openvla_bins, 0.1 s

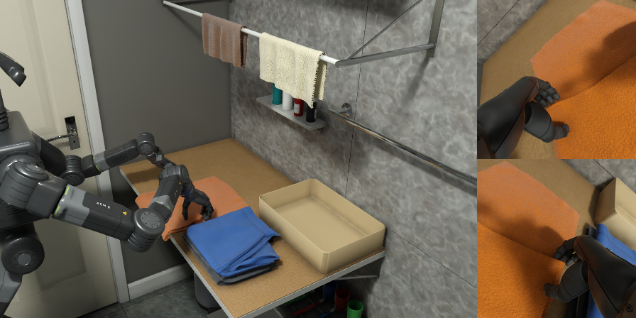R -163 209 1703, -17 87 47, 85 -10 51, 51, tips 15 14 124, 21 80 125, 4 80 125, -13 80 122, -27 82 109. L -279 117 1878, -11 92 36, -85 10 -51, 50, tips 15 -14 125, 21 -79 126, 4 -80 126, -12 -80 121, -28 -82 109. Base. Camera 1806, -1 -89 -46

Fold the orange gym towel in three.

132 125 129 128 128 128 136 128 128 128 128 128 128 128 128 128 128 128 128 128 128 128 132 125 129 130 129 126 135 128 128 128 128 128 128 128 128 128 128 128 128 128 128 128 128 128 128
